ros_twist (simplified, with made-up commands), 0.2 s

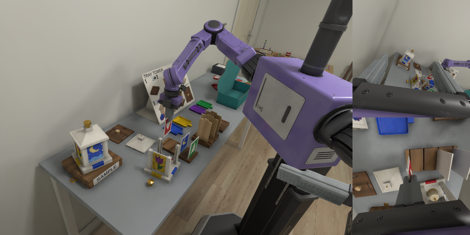R 411 -288 165, 0 0 -100, -78 62 0, 3. L 424 391 477, 65 -74 -13, -66 -65 38, 94. Base. Camera 597 514 694, -22 -81 -53, -97 20 11

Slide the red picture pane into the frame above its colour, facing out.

right_twist: {linear: {x: 0.017, y: 0.073, z: 0.109}, angular: {x: 0.06, y: -0.02, z: 1.43}}
right_gripper: {position: 0.000}
left_twist: {linear: {x: 0.000, y: 0.000, z: 0.000}, angular: {x: 0.00, y: 0.00, z: 0.00}}
left_gripper: {position: 0.094}
cmd_vel: {linear: {x: 0.000, y: 0.000}, angular: {z: 0.00}}
